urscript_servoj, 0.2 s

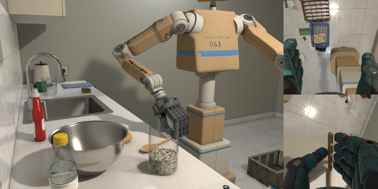R joints -37 54 117 56 -37 -16, 308 -421 15, 53 21 -82, 76 30 58, 15, tips 0 -22 180, 43 19 183, 14 19 183, -14 19 183, -43 19 183. L joints 50 13 55 15 -103 97, 653 241 101, 0 0 -100, 0 -100 0, 156, tips 0 97 180, 43 -93 183, 14 -93 183, -14 -93 183, -43 -93 183. Torso joints 691. Camera 1159 -1004 425, -88 41 -22, 43 90 0
servoj([-0.6508, 0.9410, 2.0496, 0.9828, -0.6465, -0.2812]) # right
rq_move(231) # right
set_thumb([0.000, -0.022, 0.180]) # right
set_index([0.043, 0.019, 0.183]) # right
set_middle([0.014, 0.019, 0.183]) # right
set_ring([-0.014, 0.019, 0.183]) # right
set_little([-0.043, 0.019, 0.183]) # right
servoj([0.8641, 0.2209, 0.9545, 0.2540, -1.7916, 1.6904]) # left
rq_move(0) # left
set_thumb([0.000, 0.097, 0.180]) # left
set_index([0.043, -0.093, 0.183]) # left
set_middle([0.014, -0.093, 0.183]) # left
set_ring([-0.014, -0.093, 0.183]) # left
set_little([-0.043, -0.093, 0.183]) # left
set_torso([0.691])

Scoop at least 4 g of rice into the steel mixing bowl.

rq_move(243) # right
set_thumb([0.000, -0.017, 0.180]) # right
set_index([0.043, 0.015, 0.183]) # right
set_middle([0.014, 0.015, 0.183]) # right
set_ring([-0.014, 0.015, 0.183]) # right
set_little([-0.043, 0.015, 0.183]) # right
